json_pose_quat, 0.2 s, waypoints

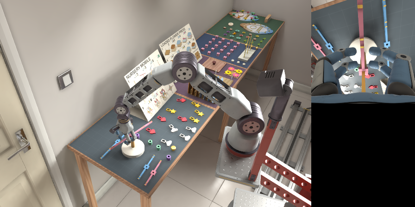R 871 138 896, 0 -1 -100, 89 -46 0, 26, tips 18 -21 130, 18 20 131, -18 21 130, -18 -21 131. Base. Camera 378 1082 2047, 25 -72 -64, -95 -32 0
{"arm": {"position": [0.871, 0.138, 0.896], "rotation": [0.002, 0.855, 0.518, -0.002], "gripper": 0.026, "thumb": [0.018, -0.021, 0.130], "index": [0.018, 0.020, 0.131], "middle": [-0.018, 0.021, 0.130], "ring": [-0.018, -0.021, 0.131]}, "base": [0.000, 0.000, 0.000]}

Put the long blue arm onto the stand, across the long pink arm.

{"arm": {"index": [0.018, 0.021, 0.131], "middle": [-0.018, 0.020, 0.130]}}
